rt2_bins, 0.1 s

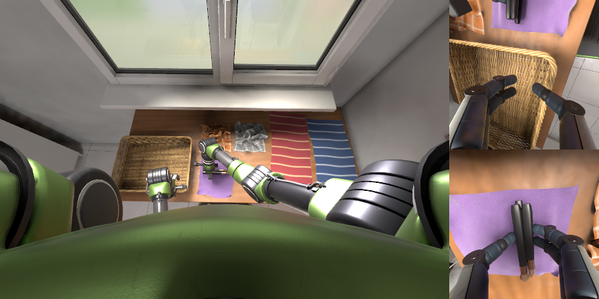R 333 82 42, 0 0 -100, 100 -2 0, 25, tips 0 -22 145, 12 21 147, -12 21 147. L 242 256 141, 37 0 -93, -93 0 -37, 24, tips 0 22 145, 12 -20 146, -12 -20 146. Base. Head 0 69. Camera 88 2 1027, 36 0 -93, 0 -100 0

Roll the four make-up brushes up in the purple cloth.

0 128 128 128 128 128 128 234 128 128 128 128 128 128 128 128 128 128 128 128 128 128 128 205 128 128 128 128 128 128 128 128 128 128 128 128 128 128
